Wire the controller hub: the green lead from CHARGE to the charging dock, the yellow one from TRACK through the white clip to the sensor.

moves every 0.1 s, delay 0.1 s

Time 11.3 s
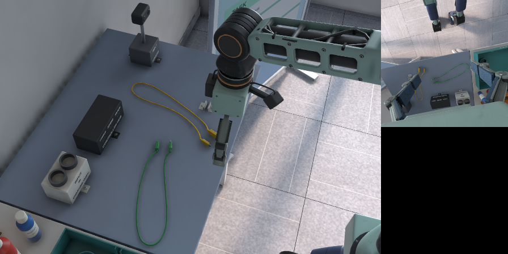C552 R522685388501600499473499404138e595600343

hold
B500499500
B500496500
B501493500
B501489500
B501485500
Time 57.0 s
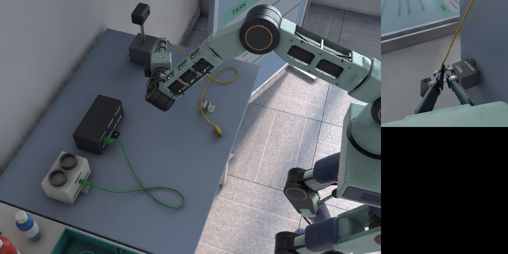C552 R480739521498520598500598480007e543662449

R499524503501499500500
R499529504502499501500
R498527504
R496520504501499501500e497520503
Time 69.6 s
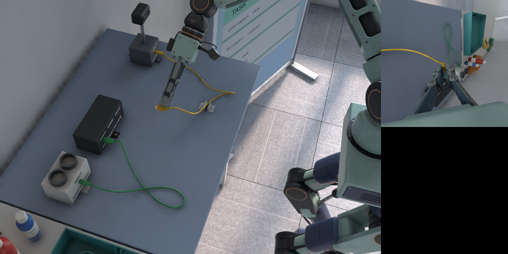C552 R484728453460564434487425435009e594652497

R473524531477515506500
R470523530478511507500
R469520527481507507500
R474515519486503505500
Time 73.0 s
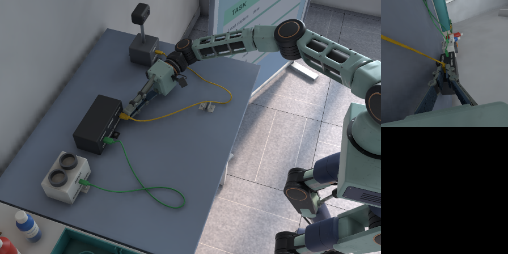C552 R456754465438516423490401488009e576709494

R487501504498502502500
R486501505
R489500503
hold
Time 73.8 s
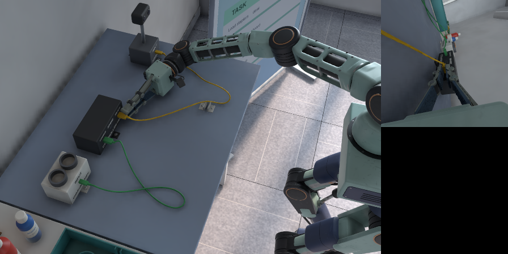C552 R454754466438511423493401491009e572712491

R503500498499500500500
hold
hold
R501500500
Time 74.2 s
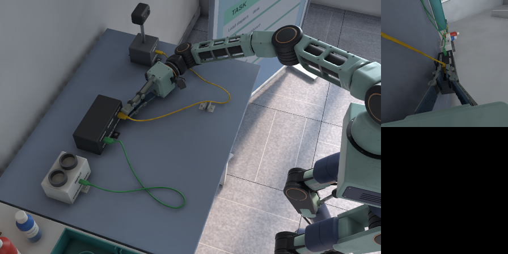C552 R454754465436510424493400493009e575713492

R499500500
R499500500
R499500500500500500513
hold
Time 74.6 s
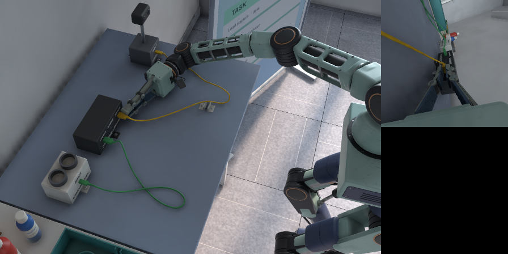C552 R454754466437510423493400493009e574713491

hold
hold
hold
hold
R505498505501500499500
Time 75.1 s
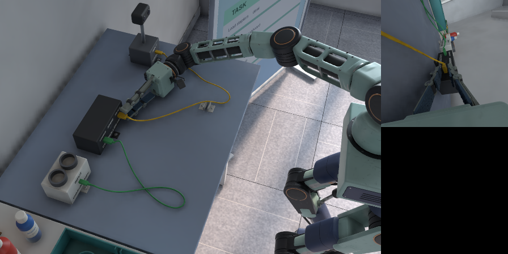C552 R454754466437510423493400493022e574713491

R511494510504500499500
R517488515510499497497
R521485515517498494500e523458522
R522482513523495492500e518444517
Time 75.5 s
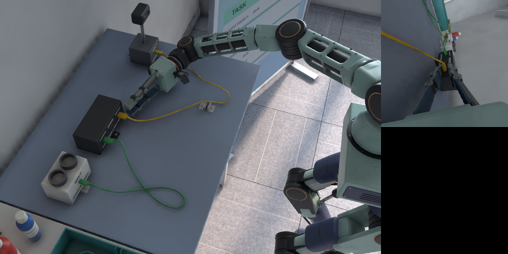C552 R458752469437516424491401486020e578707496

R521483509526492491500e505435506
R519484506528489491500
R518485504527486491500
R519487502527483492500
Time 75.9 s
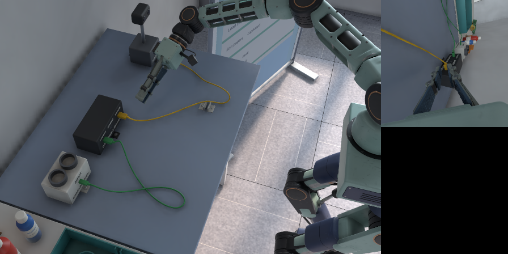C552 R467745473448550431485415450019e583681500

R520488502526483493500
R524489502526482494500
R527490502526481494500
R531492502525481495500
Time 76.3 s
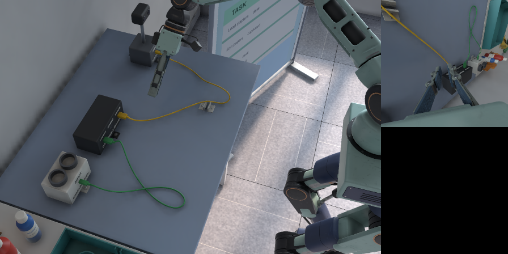C552 R476740474470579447495443418019e579659492

R534495503525481497500
R540497504524479498500e516459482
R544498505523478498500e521461483
R549500507520477498500
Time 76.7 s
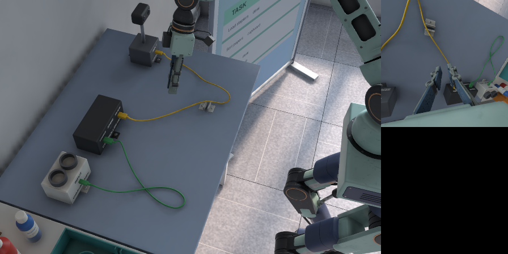C552 R491738476484595474519477405019e583640484

R551503508515477498500
R554508509510476497500
R554512509507476495500
R549517509505476494500
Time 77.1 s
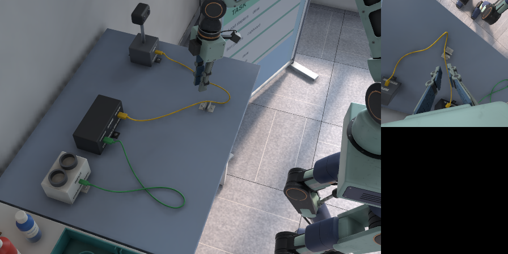C552 R513740480491599494551499414019e595627479

R542521507504477494500e516502507
R529519505502483495500
R517515503502489497500
R507508501501494498500
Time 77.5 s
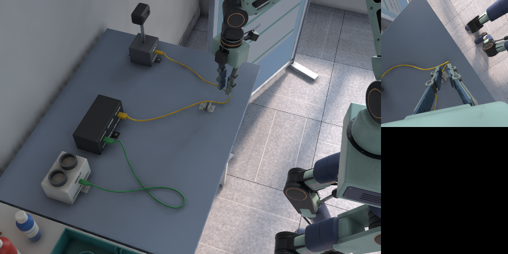C552 R531747483499600499576500435019e603626481

R502503500
hold
R500500500
R500500500
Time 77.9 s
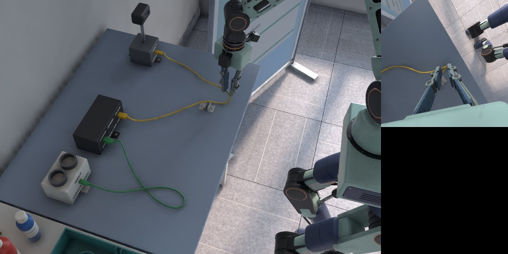C552 R533750484500600500579499439019e602627481

R500503502
R500506504
R501510506
R501513508
R502515508
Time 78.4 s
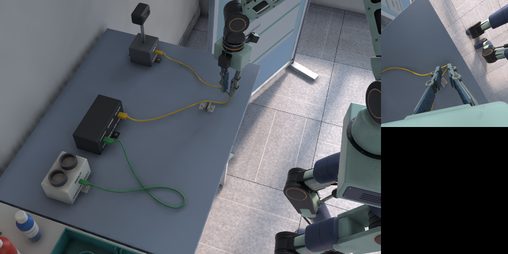C552 R533751485500600500579499439019e602628483

R501514506
R500509503
R500503500
R500495496
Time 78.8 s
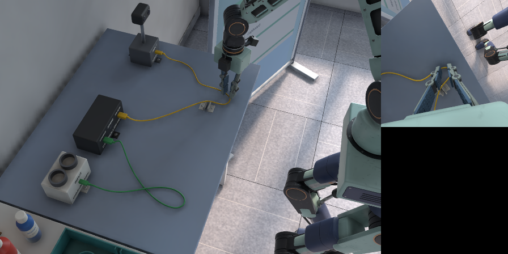C552 R533758488501600499579499439019e600632485

R500489492
R500489492
R501492494
R500496497
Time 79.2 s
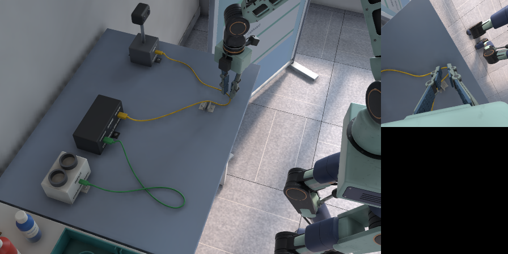C552 R533754485500600500579500439019e601629483

hold
hold
hold
R497500497500504500500
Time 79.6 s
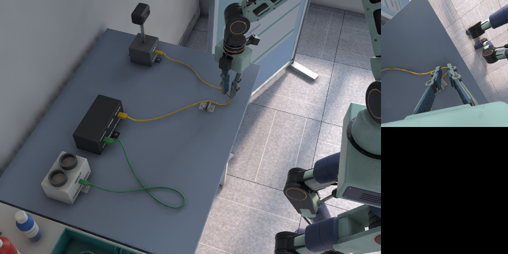C552 R533753485500600500579499439019e601628482

R494500495500509500500
R493500494500516500500
R493501494500523500500
R494500494501527500500e490496492
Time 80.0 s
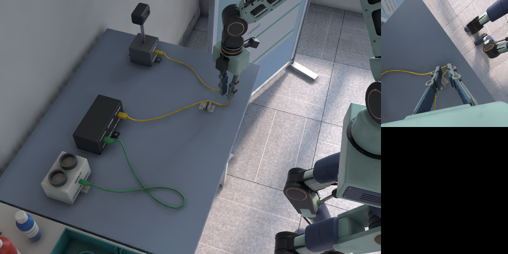C552 R531754483500600499570499429019e599628481

R495500495500528500500e491496493
R495501496500527500500e491496492
R495501497500528500500
R496501497500528500500
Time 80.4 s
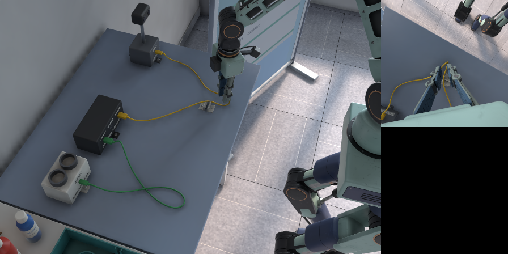C552 R529754481501600500536499407019e594626477

R496500497500527500500
R496501497500521500500
R497501497500516500500
R499500499500508500500
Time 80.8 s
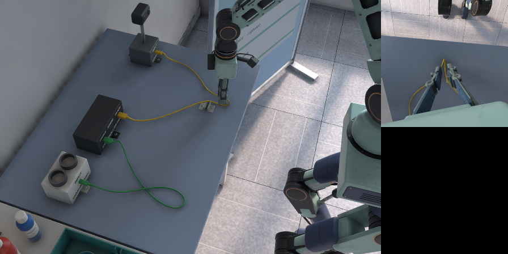C552 R527754479501600499498499400019e591625473

hold
R500500500
hold
R500500501
R501500504
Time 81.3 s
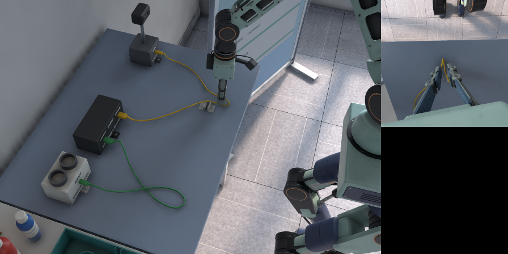C552 R527754479501600499491499400019e590624472

R502500508
R503498514
R503495516
R502488511
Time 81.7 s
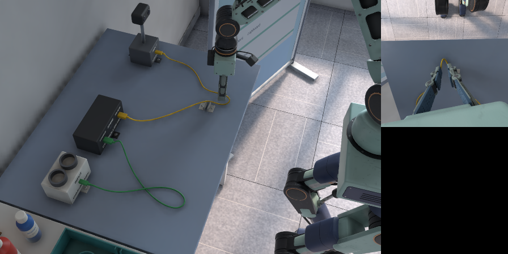C552 R528754483501600499491499400019e591625474

R500483504
R498485493
R497491485
R497496483e499496494
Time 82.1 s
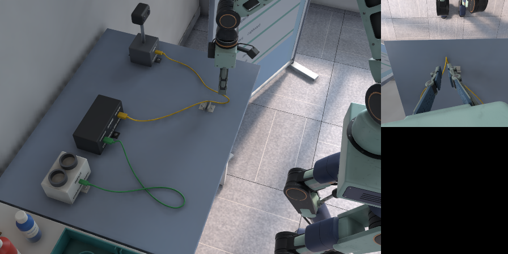C552 R528748483501600499491499400019e594622472

R497499486e499498496
R499501493e499499498
Re500499500
R500500500
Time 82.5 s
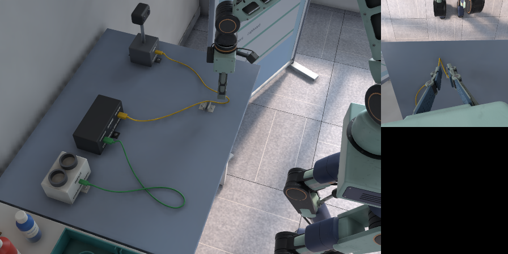C552 R527747478501600499491500400019e593621470

hold
R500500500500500500523
R501500502
R501501504
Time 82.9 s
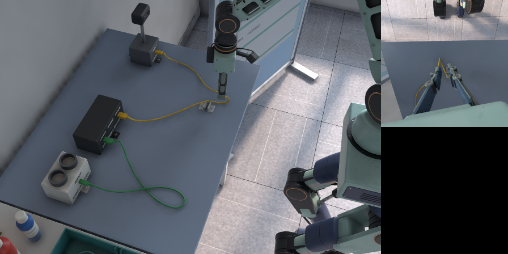C552 R527747478501600499491499400025e593621470

R502503506500501501500
R503505508
R503509507501500500500
R501513505
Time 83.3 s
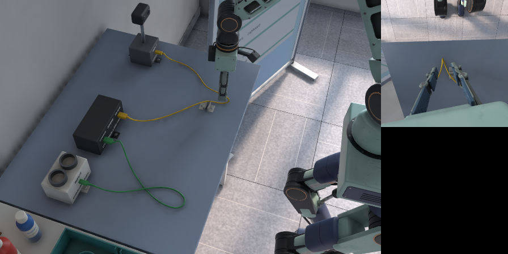C552 R528748481500600499490499400042e594622471

R501519502
R501523502
R500522500
R500516500
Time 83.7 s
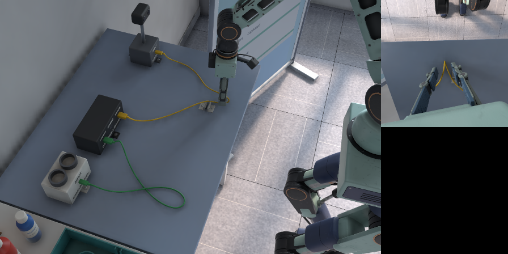C552 R528758482500600500490500400042e590625474

R500508500
R500504500
hold
R500502500500500500460
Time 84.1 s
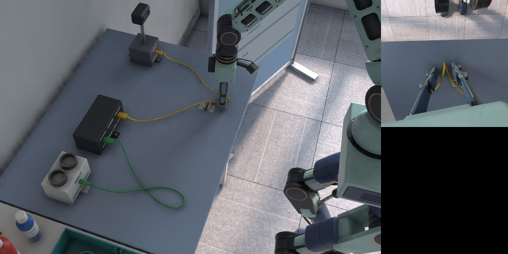C552 R528761482500600500490500400042e588627475

R500502500500500500460
R500502500500500500460
hold
R500501501
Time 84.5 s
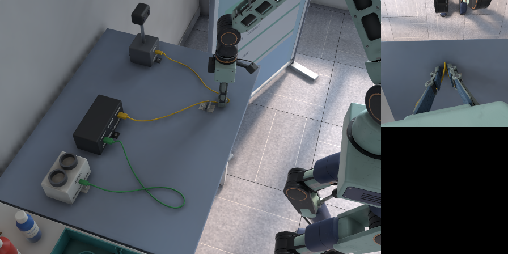C552 R528761482500600500491500400013e588627475

hold
hold
hold
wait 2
R500493500500498500500
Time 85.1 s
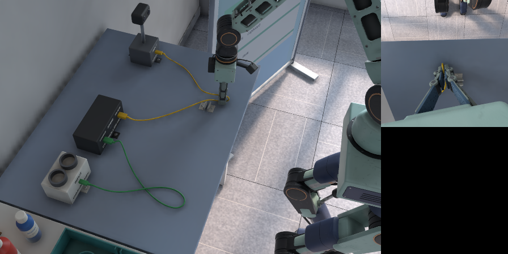C552 R528761482500600500490500400003e588628475

R499487500500496500500
R497480500500490500500e511494500
R495478500500483500500e513495502
R495482500500476500500
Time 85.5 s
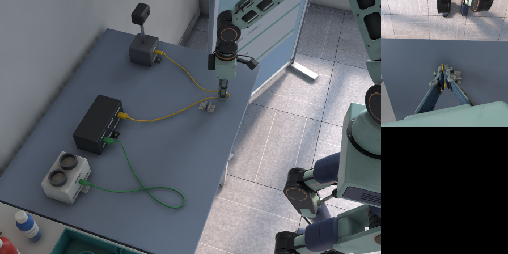C552 R528757482500600500495500400003e591626474

R495488500500470500500
R494493500500469500500
R493495500500468500500
R494497500500468499500
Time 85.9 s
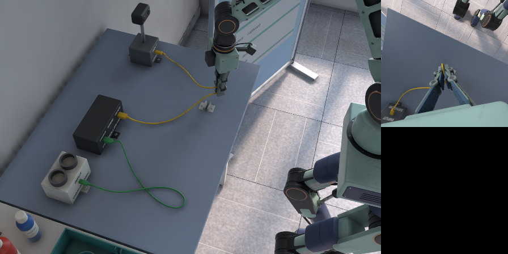C552 R525750482500600500539500408003e594626477

R494498500500468499500e503511512
R493499501500468500500
R494500501500468500500
R494501500500469500500
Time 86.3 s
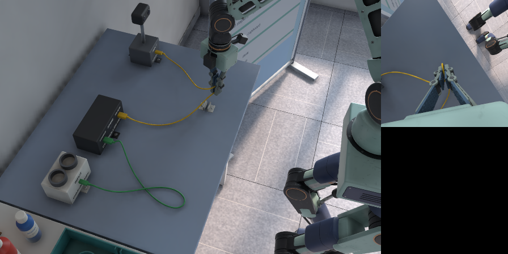C552 R522749482500600500577500437003e595630481

R493501501500468500500
R494502502500468500500
R493503502500469500500e501515513
R493505504500472500500e500516513
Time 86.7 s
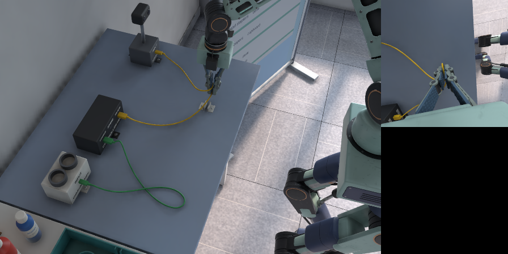C552 R520749483500600500598500480003e595634485

R494508507500477500500
R496509507500486500500
R497508506500493500500
R499504503500497500500
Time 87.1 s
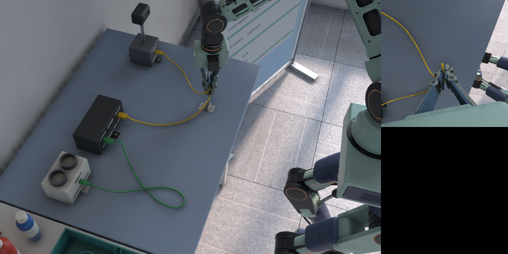C552 R517752485500600500599500512003e594641490

hold
R500500500
hold
hold
R499502500500498500500
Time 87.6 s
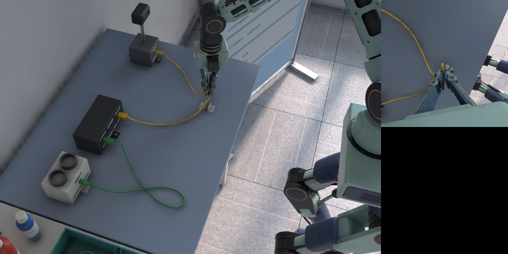C552 R517753486500600500599500516003e594642490

R499505500500496500500
R498508500500495500500
R498509500500495500500
R499510500503496501500
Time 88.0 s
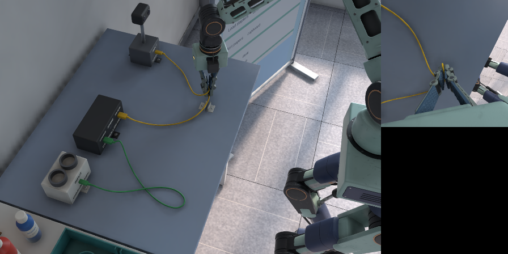C552 R516755486500600500598500521003e593643491

R500509499506499502500
R501507498510500502500
R500505498513500503500
R500503498512500503500
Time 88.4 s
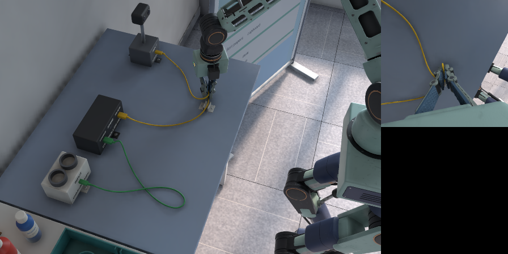C552 R516759486498600508597500524003e590642489

R500502498508500502500
hold
R500500499501500500500
hold
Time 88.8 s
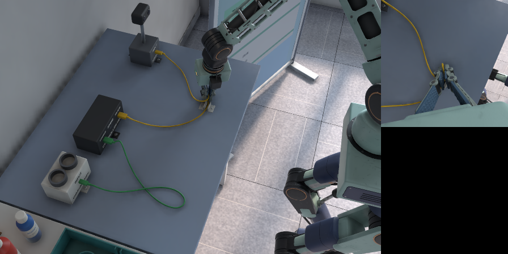C552 R516761485494598521597500524003e587637483

hold
hold
hold
R500500501500500500539
R501500501499501500500
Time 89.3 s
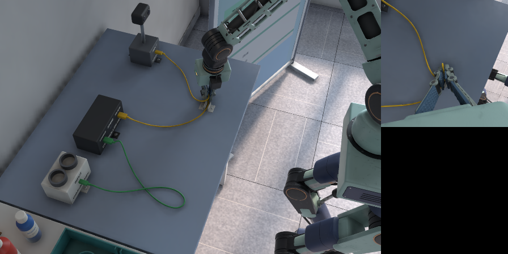C552 R516760485495598521597500524003e586637483

R501499502498502500500
R502499502498503499500
R502499503497505499500
R503499504496508500500
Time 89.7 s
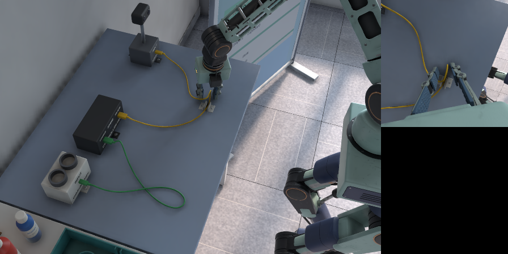C552 R517760486496598519598500520042e587637484

R505499506495512500500
R507499507494515500500e510506510
R507499508493516500500e511507511
R507499509493515500500
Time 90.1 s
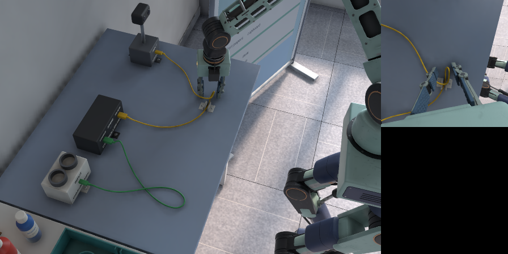C552 R519759488499599511600501501042e590639487

R505499506494512500500
R503500504496509500500
R502500502498505500500
hold
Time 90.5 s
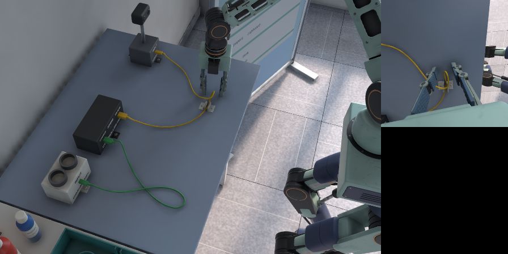C552 R521759491501600503599500485042e593641490

hold
hold
R498492501500500500540
R495483501500501500540
R489472501500503500540
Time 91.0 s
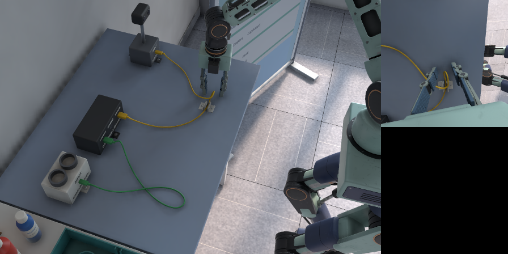C552 R521758491501600503599500484043e594640490

R482464502499505500540
R474460503499510500535
R468461504499514501500e485499492
R462465504499516501500e478505492
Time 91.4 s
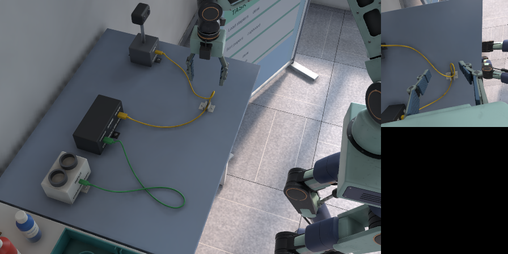C552 R513744492501600502597500476093e592636486

R459468505499517500500e471509491
R458471504499515500500
R462477504500511501500
R471484504500507501500
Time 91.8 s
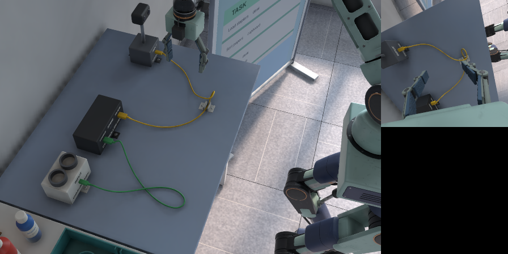C552 R496729493501600500589499454100e581640482

R480489502500504501500
R490495501
R497498501501501500500
hold
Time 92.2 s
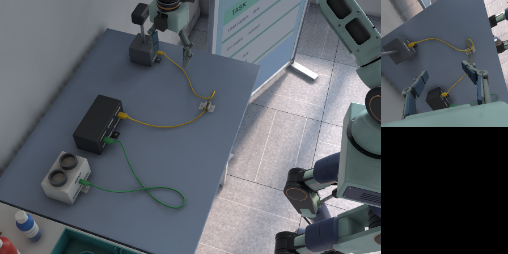C552 R487724494500600499585500447100e573644479

hold
hold
hold
hold
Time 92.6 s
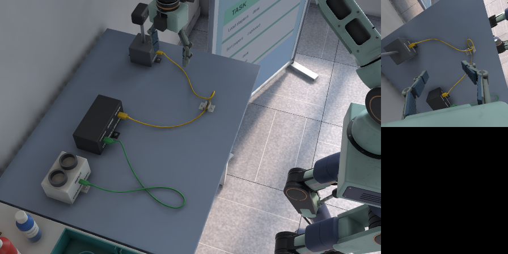C552 R487724494500600500585500447100e573644478

hold
hold
hold
hold
